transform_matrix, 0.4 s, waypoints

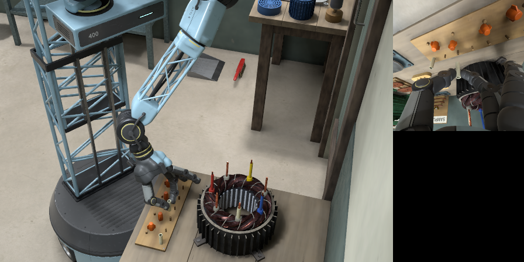R 641 -113 907, 43 14 -89, -21 98 5, 6, tips 0 -16 175, 30 108 170, 0 13 178, -30 109 169. Base. Camera 1484 -677 2140, -57 46 -68, 62 78 1
matrix: -0.879 -0.214 0.426 0.641 -0.171 0.976 0.137 -0.113 -0.445 0.048 -0.894 0.907; gripper: 0.006; thumb: 0.000 -0.016 0.175; index: 0.030 0.108 0.170; middle: 0.000 0.013 0.178; ring: -0.030 0.109 0.169
base: 0.000 0.000 0.000

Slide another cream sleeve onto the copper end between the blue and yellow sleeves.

matrix: -0.882 -0.202 0.426 0.650 -0.161 0.978 0.132 -0.100 -0.443 0.048 -0.895 1.003; gripper: 0.000; thumb: 0.000 -0.010 0.173; index: 0.030 0.103 0.173; middle: 0.000 0.002 0.173; ring: -0.030 0.098 0.175
base: 0.000 0.000 0.001
